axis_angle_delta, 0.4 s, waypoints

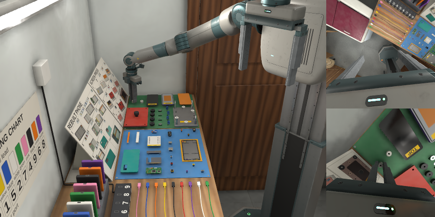R 255 -886 24, 0 0 -100, -4 100 0, 19. L 500 152 562, 0 0 -100, 0 -100 0, 128. Base. Camera 1152 577 843, -54 -70 -46, -79 62 -2

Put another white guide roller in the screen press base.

right position: -1.6 4.5 5.7; rotation: 0.96 0.07 0.26 0.1; gripper: 0.0
left position: -0.1 0.0 0.0; rotation: -0.55 -0.82 0.18 0.1
base: 0.0 0.0 0.0
